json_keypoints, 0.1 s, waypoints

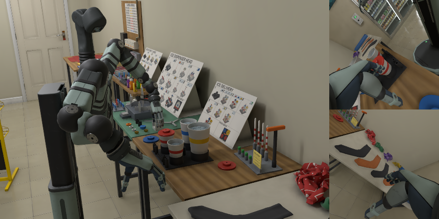R 214 -642 324, 0 0 -100, 100 0 0, 81, tips 13 -10 103, 18 89 104, 3 90 105, -11 90 102. L 346 357 134, 0 -2 -100, -17 99 -2, 80, tips 13 7 104, 18 -86 105, 3 -86 106, -10 -85 102. Base. Camera 186 -1502 813, 11 95 -31, 99 -13 -5
{"right": {"points": [214.6, -642.6, 444.4, 164.0, -642.4, 324.5, 264.6, -642.4, 324.3], "thumb": [12.5, -10.3, 103.3], "index": [17.8, 89.0, 104.3], "middle": [3.3, 89.6, 105.3], "ring": [-10.6, 89.9, 102.2]}, "left": {"points": [345.9, 359.4, 253.7, 337.8, 406.3, 132.7, 354.5, 307.3, 134.8], "thumb": [12.9, 6.7, 104.3], "index": [17.9, -86.2, 105.2], "middle": [2.9, -86.5, 105.6], "ring": [-10.5, -85.1, 102.5]}, "base": [0.0, 0.0, 0.000]}

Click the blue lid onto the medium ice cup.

{"right": {"points": [214.6, -642.9, 444.1, 164.2, -642.7, 324.2, 264.8, -642.7, 324.1]}, "left": {"points": [324.3, 417.4, 211.1, 315.9, 463.6, 89.8, 332.9, 364.7, 92.6], "thumb": [12.9, 7.3, 104.8], "index": [18.1, -87.3, 105.6], "middle": [2.9, -86.3, 105.6], "ring": [-10.4, -85.6, 102.4]}, "base": [-0.3, 0.1, 0.000]}
